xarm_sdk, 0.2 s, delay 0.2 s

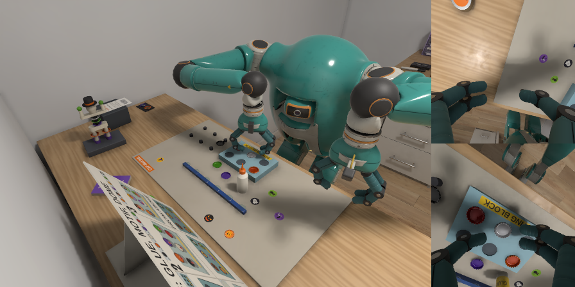R 382 11 42, -1 0 -100, -57 82 1, 48, tips 0 -33 130, 12 32 131, -12 32 131. L 427 318 118, 0 0 -100, 24 -97 0, 48, tips 0 33 130, 12 -32 131, -12 -32 131. Base. Camera 880 442 557, -51 -63 -59, -75 66 -5
right.set_servo_cartesian([381.5, 11.0, 42.1, 179.6, -0.2, -145.2])
right.set_gripper_position(326)
right.move_thumb(0.0, -33.4, 129.9)
right.move_index(11.5, 32.2, 131.0)
right.move_middle(-11.5, 32.0, 131.0)
left.set_servo_cartesian([427.1, 318.3, 117.8, -179.8, 0.0, 13.7])
left.set_gripper_position(321)
left.move_thumb(0.0, 32.9, 129.8)
left.move_index(11.5, -31.8, 130.8)
left.move_middle(-11.5, -31.8, 130.8)
base.move(0.0, 0.0, 0.0)

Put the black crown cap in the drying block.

right.set_servo_cartesian([387.5, -47.4, 52.4, 180.0, -0.2, -175.6])
right.move_thumb(0.0, -33.6, 130.7)
right.move_index(11.5, 32.3, 130.9)
right.move_middle(-11.5, 32.1, 130.9)
left.set_servo_cartesian([427.2, 318.1, 117.9, -179.7, 0.0, 13.7])
left.set_gripper_position(326)
left.move_thumb(0.0, 33.2, 130.5)
left.move_index(11.5, -31.7, 130.5)
left.move_middle(-11.5, -31.7, 130.5)
